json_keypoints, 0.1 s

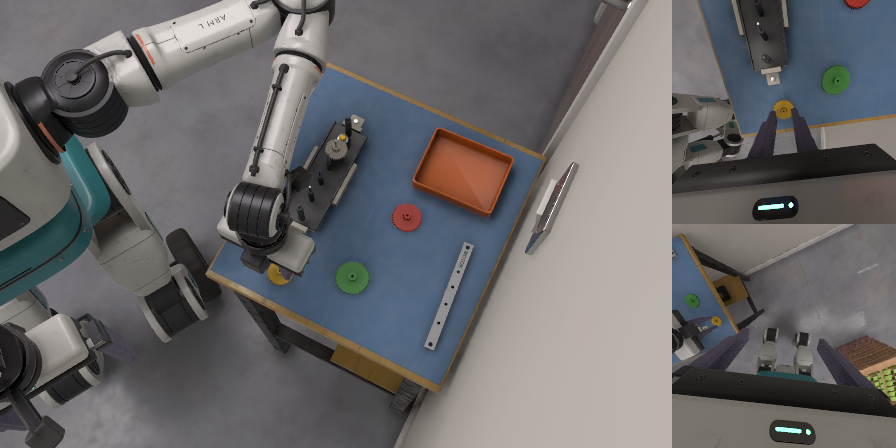R 367 62 1100, 0 0 -100, 0 -100 0, 128. L 298 346 846, 0 0 -100, 86 51 0, 27. Base. Camera 616 292 1950, -28 14 -95, 53 85 -3
{"right": {"points": [367.2, 61.7, 1219.8, 367.1, 135.7, 1099.8, 367.2, -12.3, 1099.8]}, "left": {"points": [297.1, 345.9, 966.2, 318.0, 357.9, 846.3, 277.3, 333.9, 846.2]}, "base": [0.0, 0.0, 0.000]}

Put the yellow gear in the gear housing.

{"left": {"points": [297.0, 346.0, 959.2, 318.0, 357.9, 839.4, 277.3, 333.9, 839.1]}, "base": [0.1, 0.0, 0.000]}
